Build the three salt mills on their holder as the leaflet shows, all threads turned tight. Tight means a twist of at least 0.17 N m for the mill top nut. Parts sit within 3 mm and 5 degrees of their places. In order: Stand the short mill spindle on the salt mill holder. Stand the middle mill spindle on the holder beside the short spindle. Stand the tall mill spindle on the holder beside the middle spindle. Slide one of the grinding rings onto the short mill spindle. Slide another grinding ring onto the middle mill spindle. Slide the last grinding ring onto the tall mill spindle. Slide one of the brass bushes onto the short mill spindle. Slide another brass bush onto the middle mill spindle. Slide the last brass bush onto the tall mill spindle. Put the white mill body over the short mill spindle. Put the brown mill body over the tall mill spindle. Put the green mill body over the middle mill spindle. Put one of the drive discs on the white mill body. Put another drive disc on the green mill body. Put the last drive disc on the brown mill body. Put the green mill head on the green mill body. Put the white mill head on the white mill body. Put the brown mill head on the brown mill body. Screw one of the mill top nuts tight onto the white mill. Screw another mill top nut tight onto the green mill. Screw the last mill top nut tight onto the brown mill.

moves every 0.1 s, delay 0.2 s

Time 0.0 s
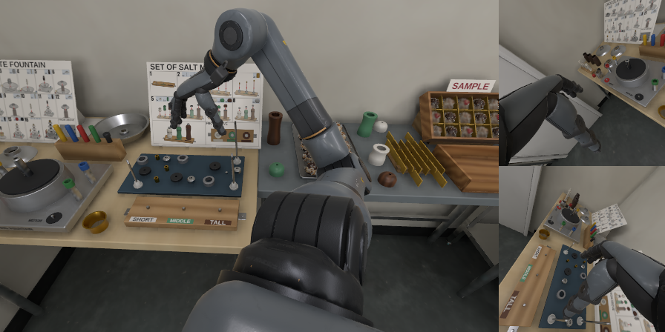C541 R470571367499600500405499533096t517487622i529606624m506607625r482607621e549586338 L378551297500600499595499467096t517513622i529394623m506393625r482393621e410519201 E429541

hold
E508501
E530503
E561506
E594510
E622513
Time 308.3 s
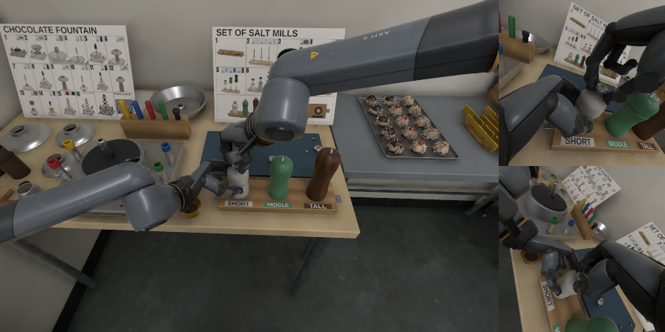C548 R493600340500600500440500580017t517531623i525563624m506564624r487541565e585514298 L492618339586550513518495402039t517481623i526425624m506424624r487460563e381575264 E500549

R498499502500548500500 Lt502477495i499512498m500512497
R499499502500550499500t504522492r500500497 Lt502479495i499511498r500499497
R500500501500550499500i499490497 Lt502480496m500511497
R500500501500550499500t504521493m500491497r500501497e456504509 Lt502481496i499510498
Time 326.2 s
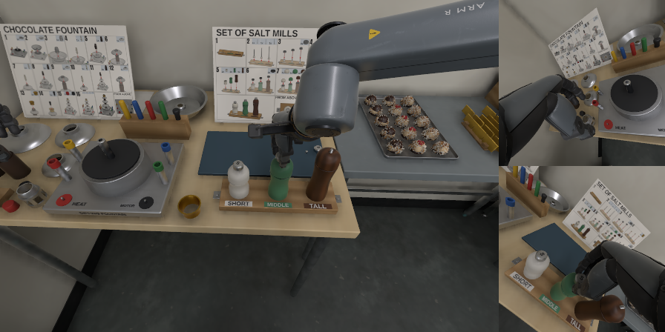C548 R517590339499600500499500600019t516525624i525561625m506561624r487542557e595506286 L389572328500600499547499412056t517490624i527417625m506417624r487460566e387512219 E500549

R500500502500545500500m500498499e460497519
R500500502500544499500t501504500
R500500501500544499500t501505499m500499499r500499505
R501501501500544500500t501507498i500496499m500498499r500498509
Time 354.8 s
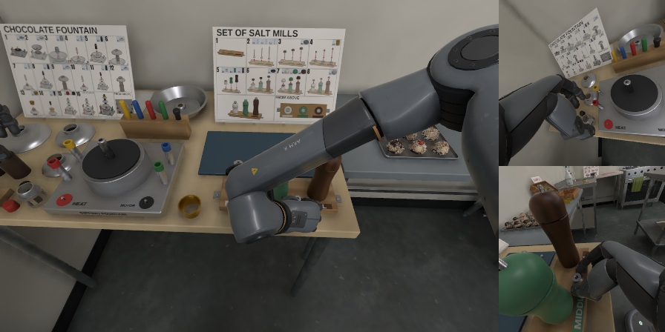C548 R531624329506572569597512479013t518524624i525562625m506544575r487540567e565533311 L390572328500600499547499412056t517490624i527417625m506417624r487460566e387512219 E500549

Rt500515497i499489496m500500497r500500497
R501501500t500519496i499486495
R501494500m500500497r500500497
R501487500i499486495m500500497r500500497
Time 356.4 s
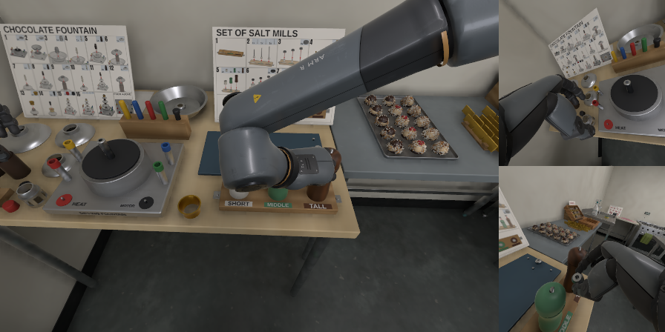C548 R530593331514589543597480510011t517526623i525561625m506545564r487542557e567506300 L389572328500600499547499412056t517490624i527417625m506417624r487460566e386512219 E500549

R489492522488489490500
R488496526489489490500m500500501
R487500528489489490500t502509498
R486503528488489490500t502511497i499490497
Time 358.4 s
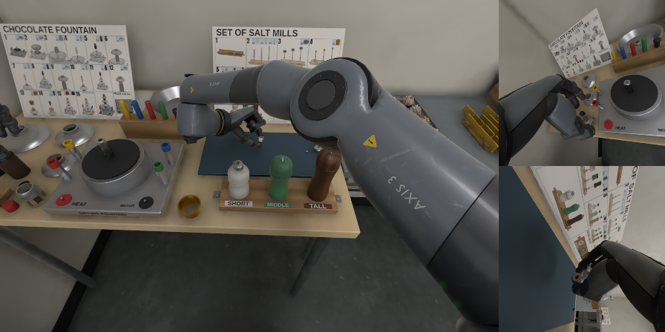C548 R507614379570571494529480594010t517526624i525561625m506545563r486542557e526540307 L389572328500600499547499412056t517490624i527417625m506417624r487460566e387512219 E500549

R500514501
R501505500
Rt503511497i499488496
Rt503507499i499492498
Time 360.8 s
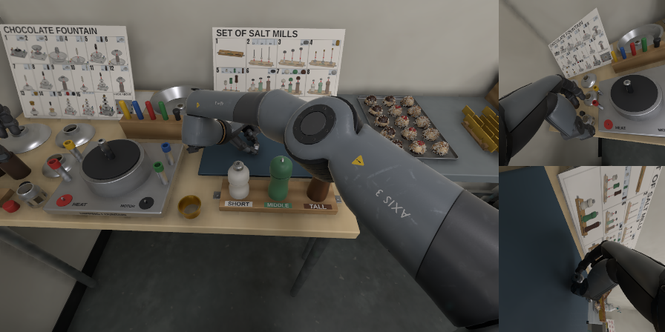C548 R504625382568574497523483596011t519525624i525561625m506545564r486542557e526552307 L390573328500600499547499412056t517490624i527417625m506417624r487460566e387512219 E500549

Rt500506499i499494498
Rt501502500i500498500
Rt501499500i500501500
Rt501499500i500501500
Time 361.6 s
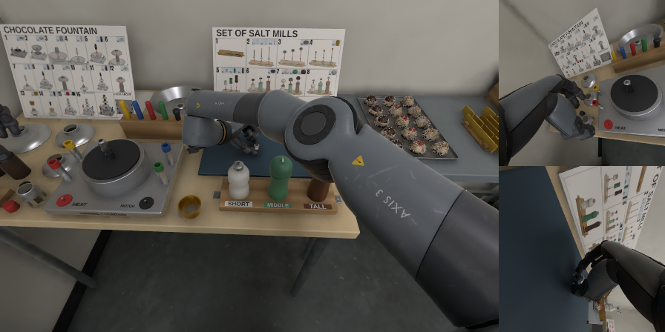C548 R505625382568574496523483596014t518524624i525563626m506545564r486542557e526552307 L389573328500600499547499412056t517490624i527417625m506417624r487460566e386512219 E500549

Rt499484499i501514499m500499507r500498506
R500500500t499486499m500499507r500499506
R499500500t499490499m500500505r500499505
Rm500500503
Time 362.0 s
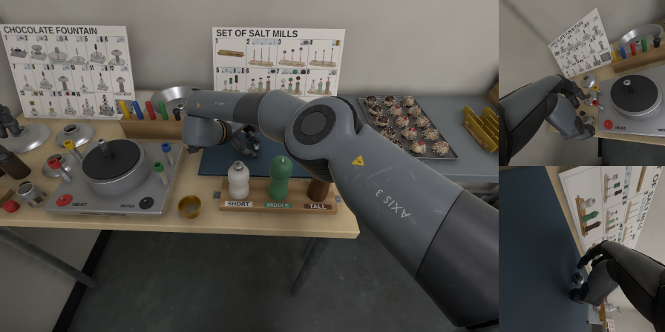C548 R505625382568574496523483596032t517511623i526576625m506544570r487541562e526552307 L389573328500600499547499412056t517490624i527417625m506417624r487460566e387512219 E500549

Rt500498500m500500502r500500502
Rt501500500
Rt501502501
Rt501503501
R501498500t501504501
R501491500t501505500 L500500500
R501484500500500501500t500505500
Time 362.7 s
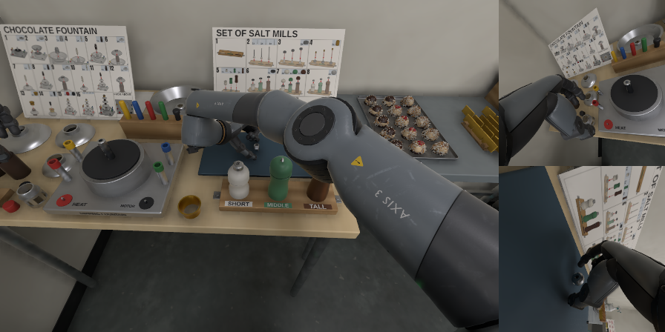C548 R504625382568574496523483596039t516506623i526579625m506543575r487540566e526552307 L389573328500600499547499412056t517490624i527417625m506417624r487460566e387512219 E500549

R502483500500500505500t500505500
R503486500501500510500
R504490500502500514500
R505492499502501517500
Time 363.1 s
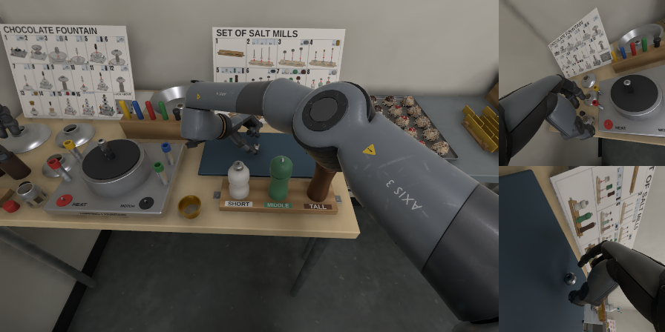C548 R505620382565576497523484596033t517512623i526579625m506543575r487540566e529547308 L389573328500600499547499412056t517490624i527417625m506417624r487460566e387512219 E500549

R506493499501501519500
R506494499501500519500
R506494499502500518500
R505494499502500518500
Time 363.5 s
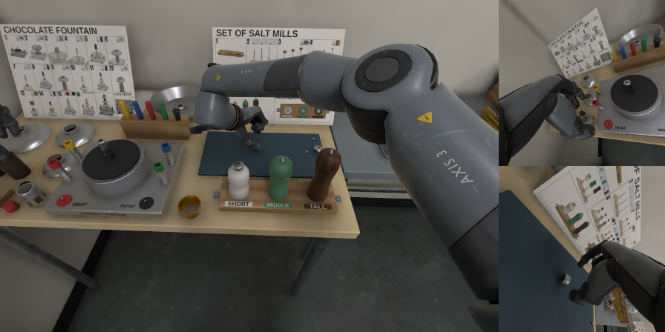C548 R506616382545589499527488595032t517513624i526579625m506543575r487540566e543537311 L389573328500600499547499412056t517490624i527417625m506417624r487460566e387512219 E500549

R506495499502500519500
R505495499501500519500
R505495499501501519500
R506495499502501519500
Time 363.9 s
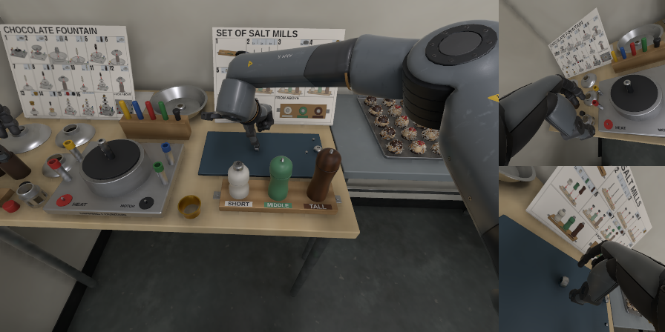C548 R507614382519598502530492595032t517513624i526579625m506543575r487540566e559532311 L389573328500600499547499412056t517490624i527417625m506417624r487460566e387512219 E500549

R507496499502500518500
R507496499502500518500
R506496499502500519500
R506497499502500519500
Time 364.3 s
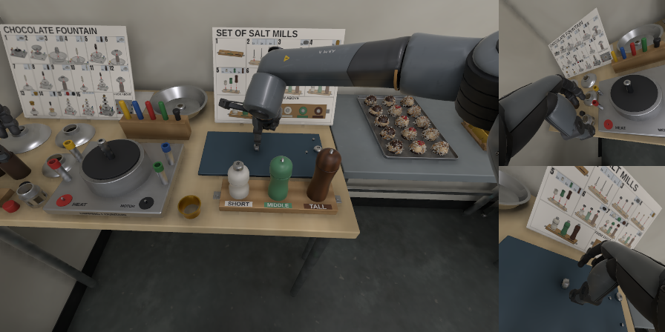C548 R508612381491599504531499595032t517513624i526579625m506543575r487540566e574532309 L389573328500600499547499412056t517490624i527417625m506417624r487460566e386512219 E500549

R506503499501500517500
R505510499501500515500
R502520499501500510500
R500525499
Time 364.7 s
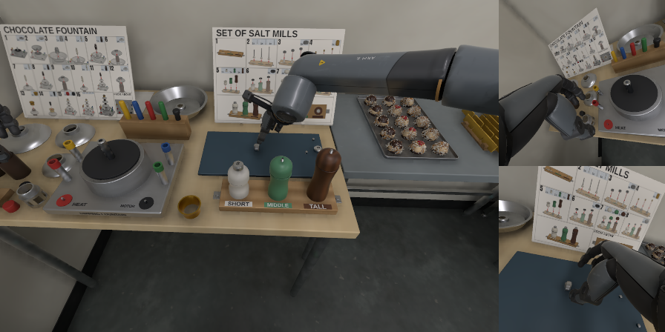C548 R510611381465593507531505595032t517513624i526579625m506543575r487540566e587535304 L389573328500600499547499412056t517490624i527417625m506417624r487460566e386512219 E500549

R499518500
hold
hold
hold
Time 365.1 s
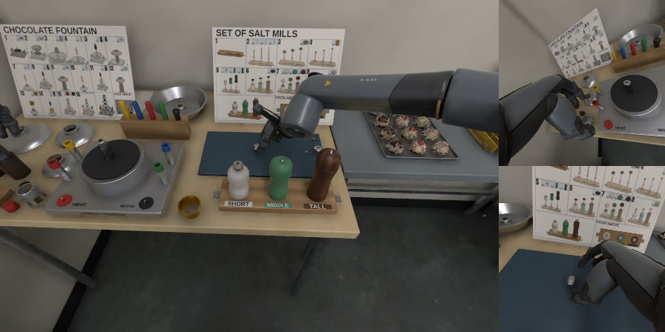C548 R510619381456590507530507595032t517513624i526579625m506543575r487540566e589540304 L389573328500600499547499412056t517490624i527417625m506417624r487460566e386512219 E500549

hold
R501500500
R498502501t500504500i500496500
R493506502
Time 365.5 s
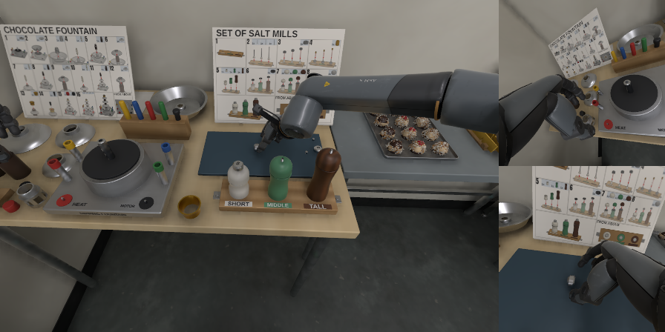C548 R510619381456590508530507595032t517513624i526579625m506543575r487540566e589540304 L389573328500600499547499412056t517490624i527417625m506417624r487460566e386512219 E500549

R491509502501499500500
R493510502t500502500i500497500
R497511501t500507499i499493499m500500498r500500498
R499511500t500501500i500499500m500501500r500500501
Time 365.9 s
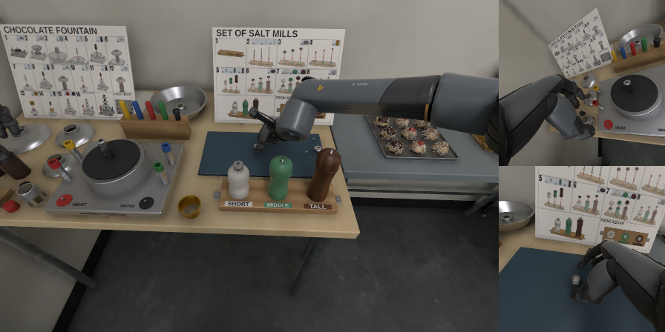C548 R507622382456590508529506595026t517517624i526575625m506543575r487540566e587542305 L389573328500600499547499412056t517490624i527417625m506417624r487460566e387512219 E500549

R500508500i500502500m500500501r500500501
R500503500i500504501
hold
hold
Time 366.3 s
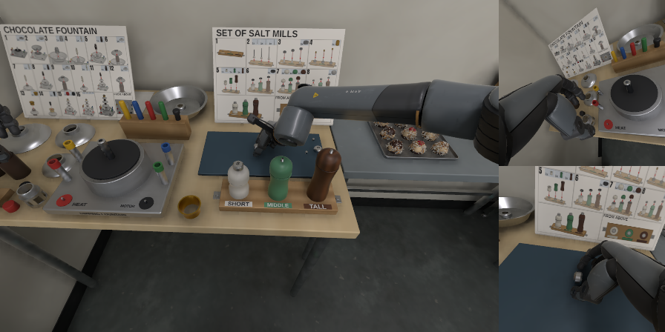C548 R507626382456590508529506595023t517519623i526574624m506544575r487540567e585544306 L389573328500600499547499412056t517490624i527417625m506417624r487460566e386512219 E500549

hold
Rt500505500i500495500
hold
Rt500505500i500494500
Rt500504500i500495500
Rt499504500i499495500
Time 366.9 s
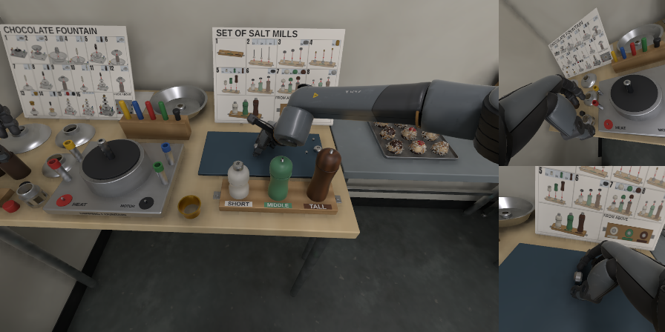C548 R507626382456590508529506595020t517521624i526571625m506543575r487540567e585544306 L389573328500600499547499412056t517490624i527417625m506417624r487460566e386512219 E500549

Rt499504500i499494500
Rt499504500i499494500
Rt500505500i500494500
Rt500502499i500497499
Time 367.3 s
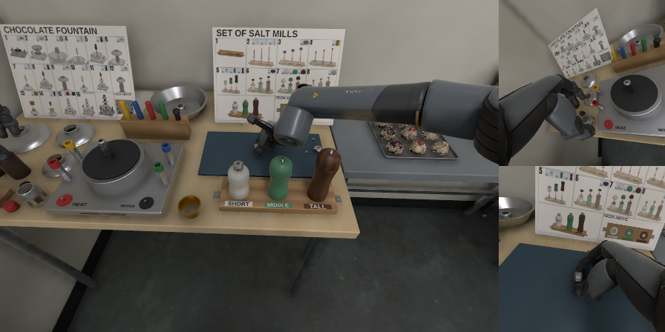C548 R507626382456590508529506595013t517525624i525565625m506543575r487540567e585544306 L389573328500600499547499412056t517490624i527417625m506417624r487460566e386512219 E500549

Rt501509498i500492497m500500498r500500498
Rt501514496i499487495m500500497r500500497
Rt501509498i500492498
R500497500t501507498i500495498m500500497r500500497
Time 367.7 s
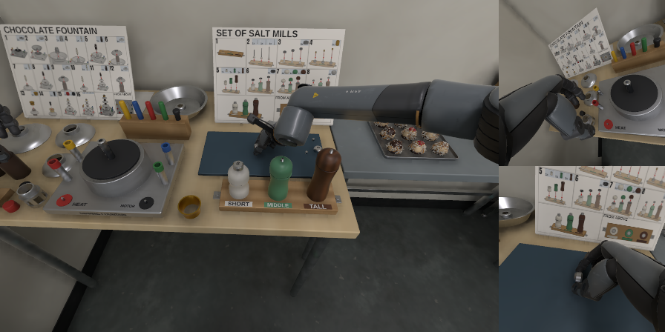C548 R507626382456590508529506595011t517526624i525562625m506543575r487540567e585544306 L389573328500600499547499412056t517490624i527417625m506417624r487460566e386512219 E500549

R500490500m500500497r500500497
R500484501500500498500i499494498m500500497r500500497
R500484500499500495500m500500497r500500497
R499487498499500491500
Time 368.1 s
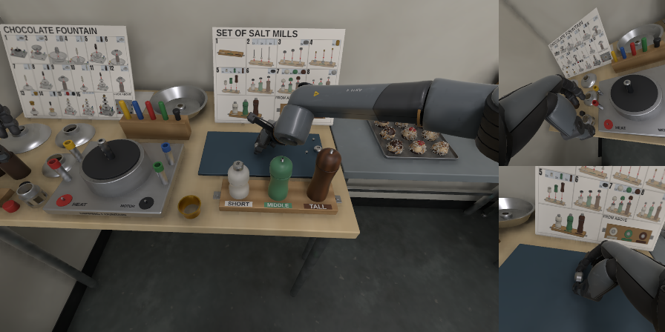C548 R507624382456590508530506595010t516527623i525562625m506544571r487540563e585543306 L389573328500600499547499412056t517490624i527417625m506417624r487460566e386512219 E500549

R497491497499500486500t501506499m500500497r500501497
R496494497498500482500t501507499i499492498m500500497
R497495497497500481500t501508498i499491497m500500497
R498495497498500481500t502510498i499490497m500501498r500501499
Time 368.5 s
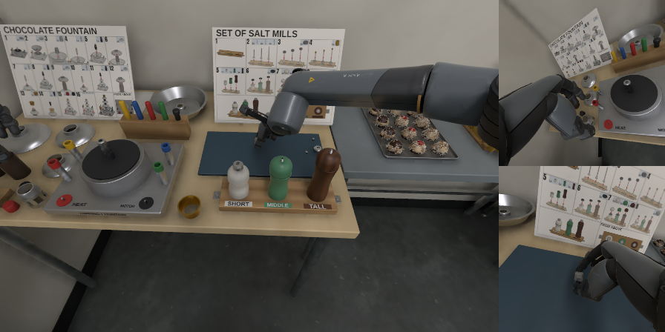C548 R507619381469595507530503595010t516527623i525563625m506544568r487541559e582538307 L389573328500600499547499412056t517490624i527417625m506417624r487460566e386512219 E500549

R498494496498500481500t503512497i499488496m500501498r500501499
R498494496498500481500t503514497i499487496r500501499
R499496497498500480500t503515496i499486495r500501499
R498497497498500480500
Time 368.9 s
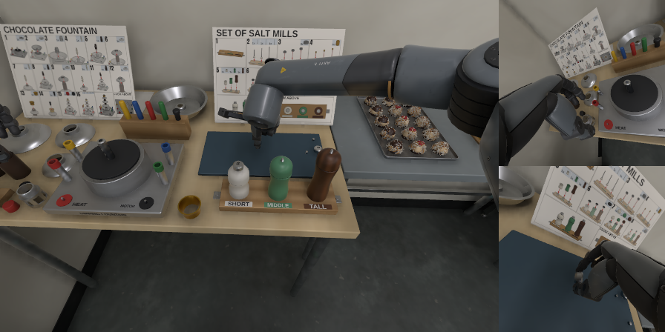C548 R507617380497600504530497595010t516527623i525562625m506544564r487542557e571534310 L389573328500600499547499412056t517490624i527417625m506417624r487460566e386512219 E500549

R498497496498500481500t503513496i499487495
R498499496498500481500t503511497i499489496
R498500496499500481500t503507499i500493498
R499502495499500481500t503506499i500494498
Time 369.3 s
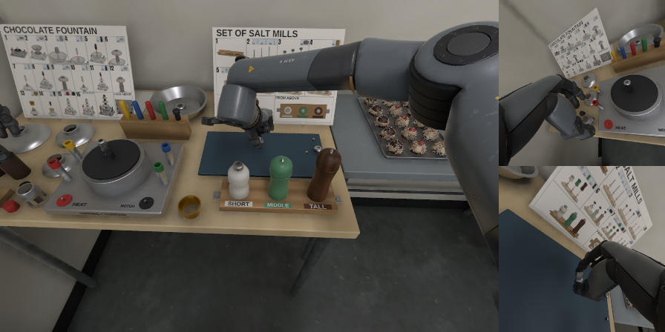C548 R507615378526597501529492595009t516528623i525562625m506545564r486543556e558533311 L389573328500600499547499412056t517490624i527417625m506417624r487460566e387512219 E500549

R499503495498500481500
R499504495498500481500
R499504495498500482500
R499508496499500486500
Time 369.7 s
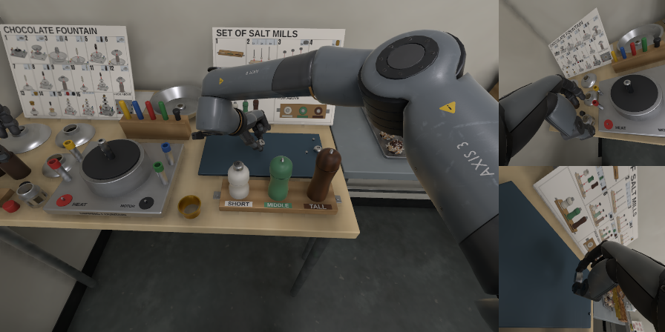C548 R508616376552585498526486596011t517527623i525562625m506545564r486543556e544536311 L389573328500600499547499412056t517490624i527417625m506417624r487460566e387512219 E500549

R499515498500500492500
R500516499500500496500
R501509499
hold
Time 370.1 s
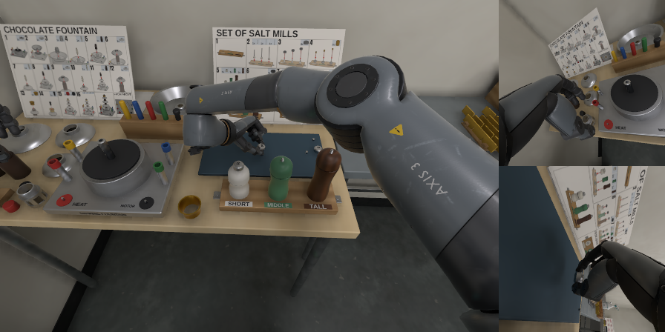C548 R508619375568573497523483596011t517527623i525562625m506545564r486543556e534542310 L389573328500600499547499412056t517490624i527417625m506417624r487460566e387512219 E500549

hold
hold
R499501500500500499500
R499502500500500497500
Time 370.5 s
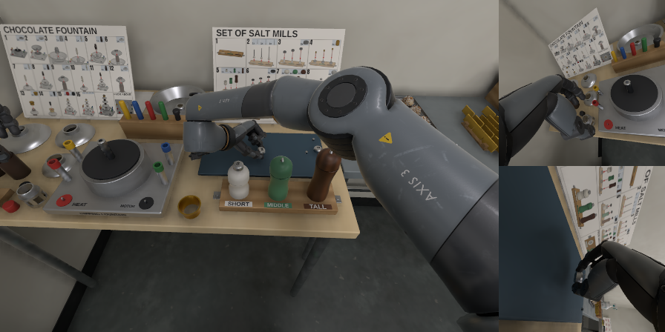C548 R508622374570572497523482596011t517527623i525562625m506545564r486543556e532544309 L389573328500600499547499412056t517490624i527417625m506417624r487460566e386512219 E500549

R498503500499500496500
R498503500499500495500
R499503500500500495500
R499502500500500496500
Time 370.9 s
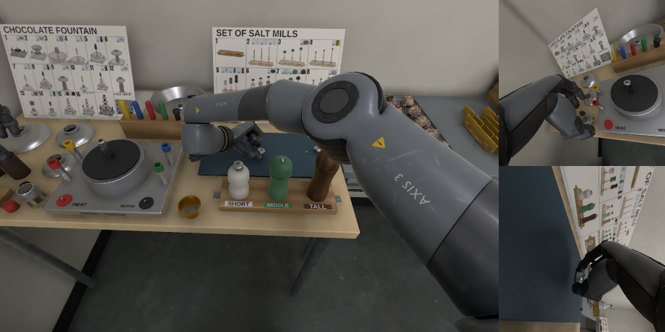C548 R508622374572569496522482596011t517527623i525562625m506545564r486543556e530546309 L389573328500600499547499412056t517490624i527417625m506417624r487460566e386512219 E500549

R499502500500500496500
R499503500500500496500
R500503500499500495500t500507498i499494498m500500501r500500501
R500502500499500496500
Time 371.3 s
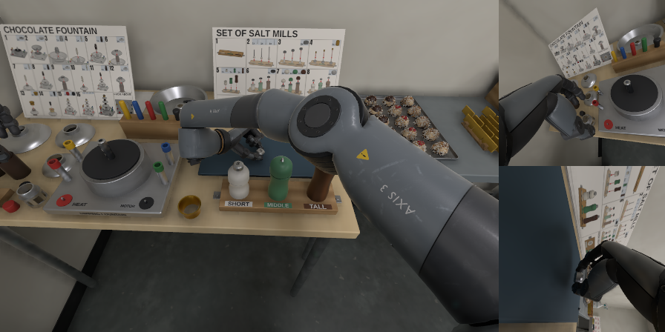C548 R507623374577564496521481596011t517527623i525562625m506545564r486543556e526550307 L389573328500600499547499412056t517490624i527417625m506417624r487460566e387512219 E500549

R499501500500500498500
hold
hold
hold
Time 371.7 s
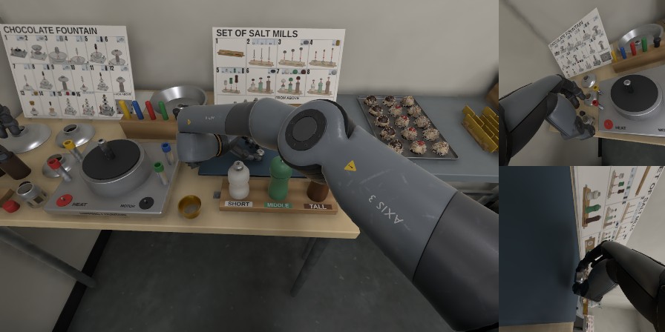C548 R507624374580560495520481596010t516527623i525562625m506545564r486543557e524553306 L389573328500600499547499412056t517490624i527417625m506417624r487460566e387512219 E500549

R501503500e503504501
R501506500e503508501
hold
R500501500
hold
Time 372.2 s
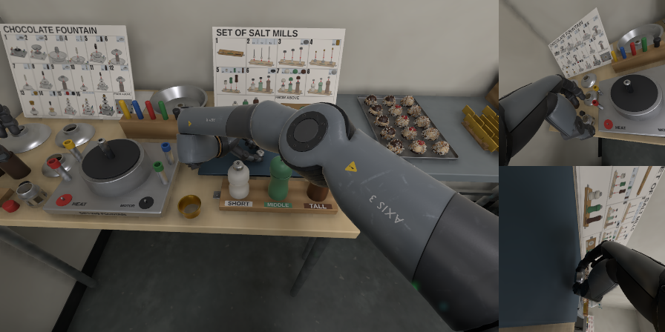C548 R507625374580560495520481596010t516527623i525562624m506545564r486543557e524554306 L389572328500600499547499412056t517490624i527417625m506417624r487460566e387512219 E500549

hold
Rt502505499i500495499
Rt501502500i500498500
Rt500499500i500501500
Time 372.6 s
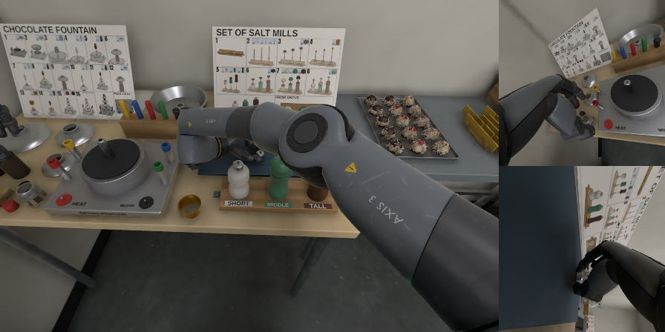C548 R507626375580560495520481596010t516527623i525562624m506545564r486543557e524555306 L389572328500600499547499412056t517490624i527417625m506417624r487460566e387512219 E500549

Ri500501500
Rt500498500i500502500
Rt500497500i500502500
Rt501493500i501508500m500500502r500499501
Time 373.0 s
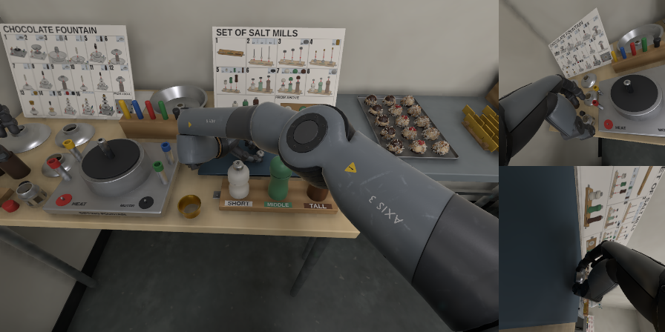C548 R507626375580560495520481596012t516526623i525564625m506545564r486543557e524554306 L389572328500600499547499412056t517490624i527417625m506417624r487460566e387512219 E500549

Rt501486500i501514500m500499505r500499504
Rt501484500m500500506r500499505
Rt502486500m500500506r500499505
Rt503489500m500500505r500499505
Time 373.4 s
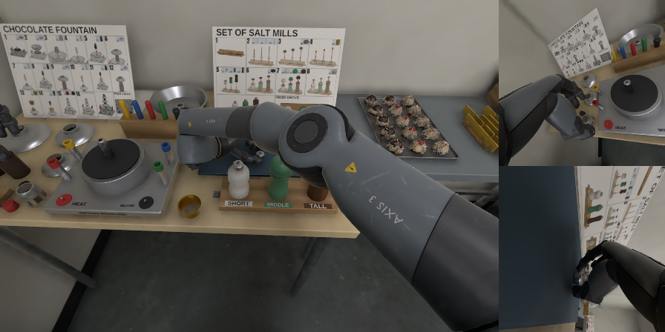C548 R507625375580560495520481596021t515521623i526571625m506544567r487542559e524554306 L389572328500600499547499412056t517490624i527417625m506417624r487460566e387512219 E500549

Rm500500504r500499504
Rt504494501
Rt505496501e503503501
Rt505497501
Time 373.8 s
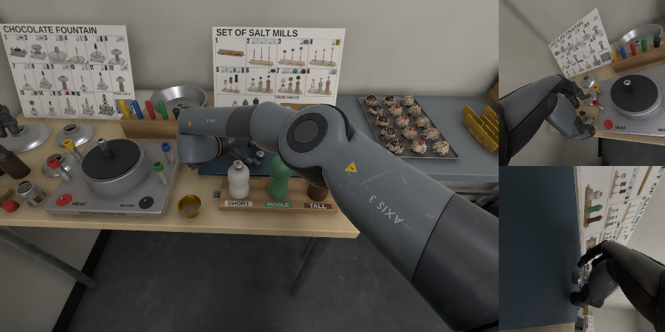C548 R507625375580560495520481596036t514509623i526578625m506544573r487541565e524554306 L389572328500600499547499412056t517490624i527417625m506417624r487460566e387512219 E500549

R500502499t505499501
R499501499t506499501e503504501
R492498500t506500500e498506498
R484495501e489507493
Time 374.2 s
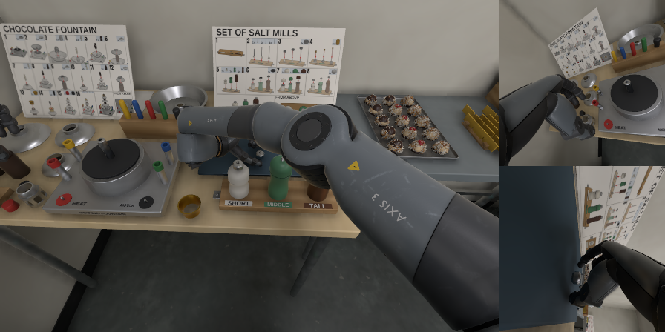C548 R507625375580560495520481596036t515509624i526578625m506544574r487541566e525555306 L389572328500600499547499412056t517490624i527417625m506417624r487460566e387512219 E500549

R480491501t504501500e485509492
R481486501t500502500e488505493
R488479500t497505500e497497500
R496476500t496504500e506490505
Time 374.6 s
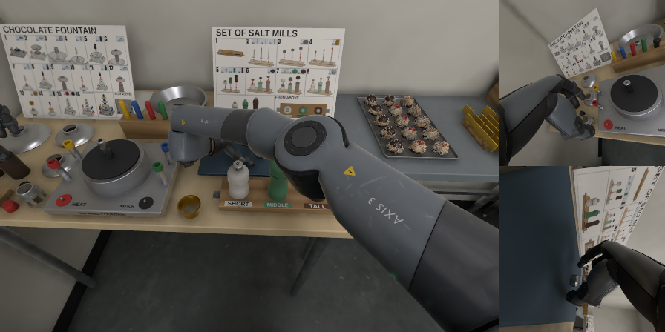C548 R502623375580560495520481596036t521509624i526578625m506544574r487541566e522558304 L389572328500600499547499412056t517490624i527417625m506417624r487460566e386512219 E500549

R501483501e507492505
hold
R500500500500500499500
hold
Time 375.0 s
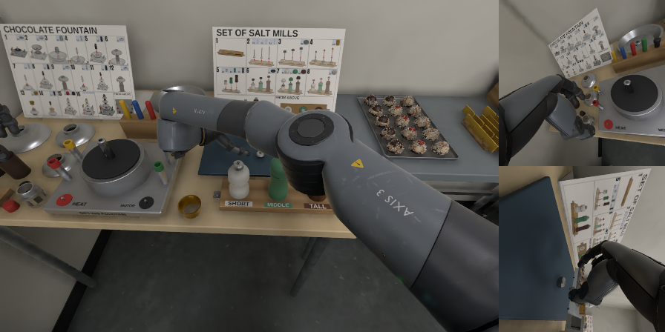C548 R498614375580560495520481596032t517513624i526578625m506544574r487541566e522556305 L389572328500600499547499412056t517490624i527417625m506417624r487460566e386512219 E500549

L500500500
hold
Rt500498500i500504501m500500504
Rt500490501i501511501m500502521
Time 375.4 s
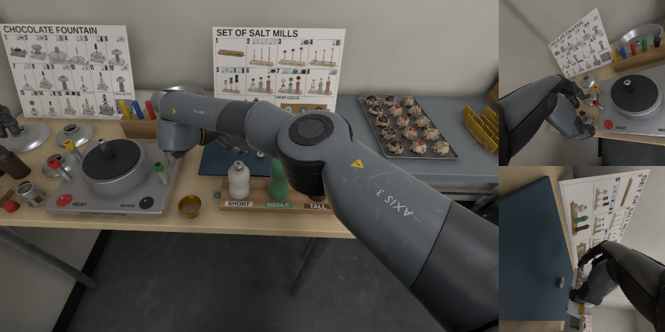C548 R499614375580559495520480596032t517514624i526578625m506544574r487541566e522556305 L390573328500600499547499412056t517490624i527417625m506417624r487460566e387512219 E500549

Rt500480500i502520500m500522541
Rt500479499i502520499m500555544
Rt500483497m500554528
Ri501509498m500541509
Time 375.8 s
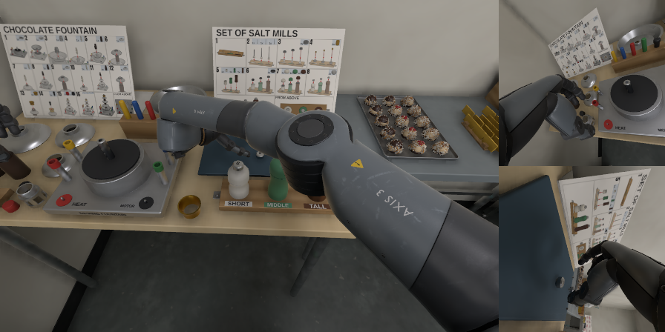C548 R499614375580559495520480596048t517504625i527590626m506547597r487541566e522556305 L389572328500600499547499412056t517490624i527417625m506417624r487460566e386512219 E500549

Rm500519500
Rm500508499
R500500500500499501500t500503501i500497501m500498499
R501499500499497504500t500508502i499492501m500490500
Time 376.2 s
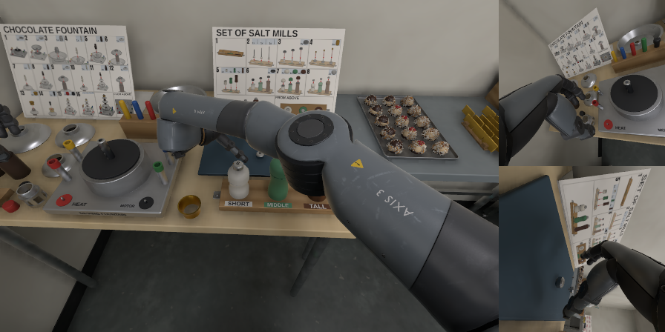C548 R498614375580559495520480596096t517487622i529605624m506604625r487541566e522556305 L389572328500600499547499412056t517490624i527417625m506417624r487460566e386512219 E500549

R504499500497495507500t500511502i499489501m500488500e521483511
R509498501496492510500t500510501i499490500m500488500e535479515
R511498501496490512500t500512500m500488500
R510498500495489514500t500510500i500494499m500488500
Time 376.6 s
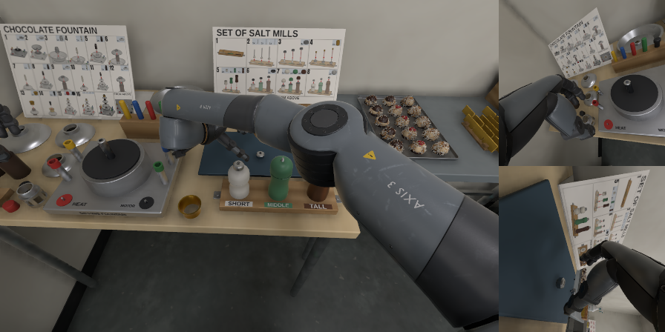C548 R499614375577564498517483597087t517494624i528596626m506598625r487541566e527552307 L390573328500600499547499412056t517490624i527417625m506417624r487460566e387512219 E500549

R509497501495489514500t500510500i499492499m500488500
R510498501495490514500t500511500i499491500m500488500
R510499501495490514500t500510500i499489500m500488500
R510499501495489514500t500509500i499488500m500495500
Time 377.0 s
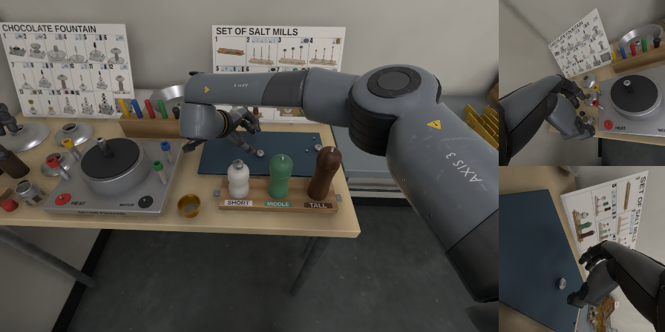C548 R503613376563577505502492600062t517507624i527587625m506583625r487541566e547544312 L389571328500600499547499411056t517490624i527417625m506417624r487460566e386512219 E500549

R510499501495489514500t500509500i499494500m500496500
R510498501495489514500t500502500i499495500
R511499501495489514500t500504500
R511498502495489514500t500502499i500496499m500498499
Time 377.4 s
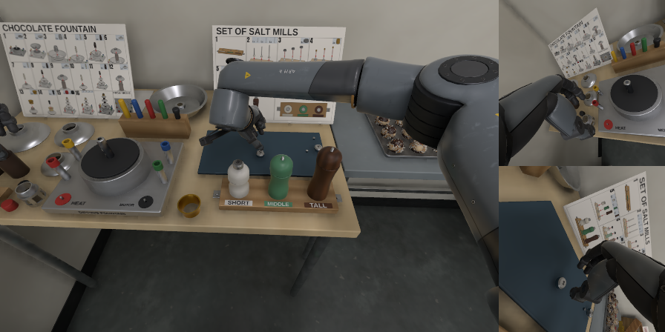C548 R506613376545589508487498599039t517518624i526574625m506573625r487541566e565541312 L389571328500600499547499412056t517490624i527417625m506417624r487460566e387512219 E500549

R511499502495489514500t500507499i500495499m500496499r500500498
R510499502495489514500t500501500i500499500m500501500r500500501
R510500502495489514500i500501500m500501500
R510500502495489514500
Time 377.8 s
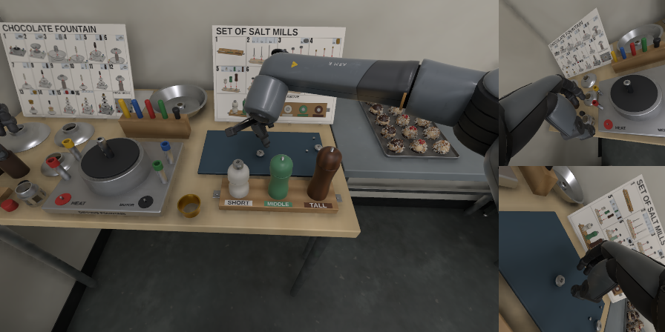C548 R510612377525597507470501595031t517523623i526570624m506570624r487541566e581542308 L389571328500600499547499412056t517490624i527417625m506417624r487460566e387512219 E500549

R509502501495490513500
R501511499497494509500
R493519496499497504500
R492514496
